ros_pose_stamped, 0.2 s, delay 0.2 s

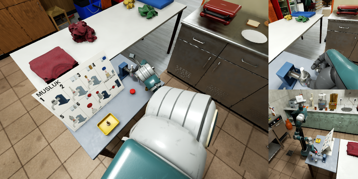R 367 -515 154, 62 -5 -79, -6 -100 1, 15, tips 16 26 124, 15 67 126, 6 44 73, -10 41 65, -21 39 58. Base. Head -57 57. Camera 89 -64 728, 29 -45 -84, -84 -54 0
pose: {position: {x: 0.3667, y: -0.5150, z: 0.1542}, orientation: {x: 0.944, y: -0.029, z: 0.327, w: 0.014}}
gripper: {position: 0.0146}
thumb: {thumb_x: 0.0155, thumb_y: 0.0263, thumb_z: 0.1239}
index: {index_x: 0.0153, index_y: 0.0674, index_z: 0.1255}
middle: {middle_x: 0.0062, middle_y: 0.0443, middle_z: 0.0726}
ring: {ring_x: -0.0100, ring_y: 0.0405, ring_z: 0.0654}
little: {little_x: -0.0214, little_y: 0.0395, little_z: 0.0577}
base: {forward: 0.0000, left: 0.0000, turn_left: 0.000}
head: {pan: -0.999, tilt: 0.998}

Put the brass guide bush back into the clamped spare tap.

pose: {position: {x: 0.2941, y: -0.4964, z: 0.1241}, orientation: {x: 0.924, y: -0.106, z: 0.363, w: 0.051}}
gripper: {position: 0.0144}
thumb: {thumb_x: 0.0157, thumb_y: 0.0262, thumb_z: 0.1239}
index: {index_x: 0.0152, index_y: 0.0672, index_z: 0.1255}
middle: {middle_x: 0.0061, middle_y: 0.0431, middle_z: 0.0740}
ring: {ring_x: -0.0100, ring_y: 0.0404, ring_z: 0.0661}
little: {little_x: -0.0217, little_y: 0.0396, little_z: 0.0586}
head: {pan: -0.999, tilt: 0.997}
